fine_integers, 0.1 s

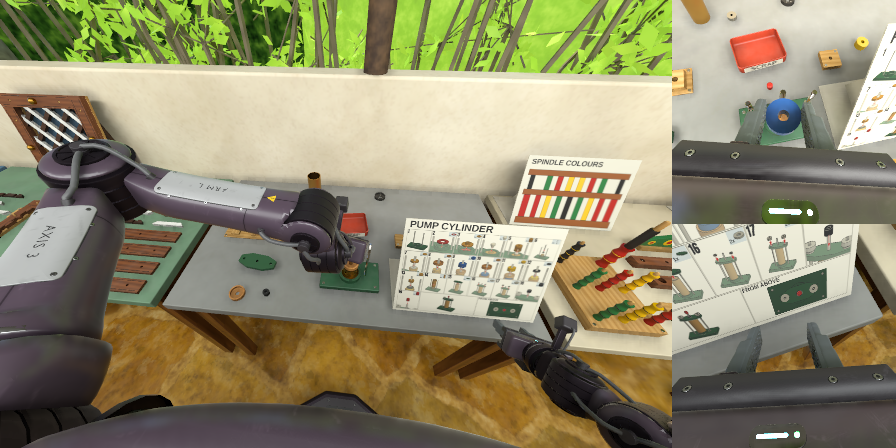R 368 -422 97, 68 -18 -71, -25 -97 0, 50. L 490 10 256, 69 -19 -70, -26 -97 0, 38. Base. Camera 133 6 710, 67 7 -74, 10 -99 0
36792,-42202,9749,27944,-3622,11586,4985,48989,965,25565,27829,-3613,11622,3816,0,0,0

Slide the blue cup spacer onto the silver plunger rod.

36788,-42254,9717,27945,-3619,11571,4985,49612,821,25495,27838,-3627,11618,2889,0,3,0
